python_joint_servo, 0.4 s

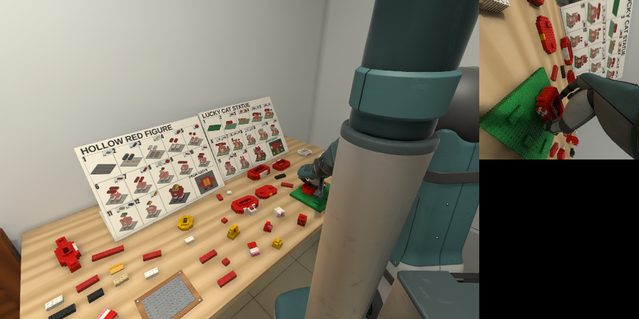R joints -4 -1 136 -3 -48, 520 21 39, 36 -42 -83, 75 66 -1, 36, tips 15 11 125, 15 80 125, 6 45 63. Torso joints 476. Base. Camera -198 259 533, 88 4 -47, 3 -100 -3
arm.servo_j([-0.078, -0.009, 2.373, -0.058, -0.843])
arm.gripper.move(0.036)
arm.move_thumb(0.015, 0.011, 0.125)
arm.move_index(0.015, 0.080, 0.125)
arm.move_middle(0.006, 0.045, 0.063)
torso.move(0.476)
base.move(0.000, 0.000, 0.000)

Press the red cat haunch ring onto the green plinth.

arm.servo_j([-0.078, 0.011, 2.373, -0.071, -0.835])
arm.gripper.move(0.021)
arm.move_thumb(0.016, 0.030, 0.123)
arm.move_index(0.016, 0.063, 0.123)
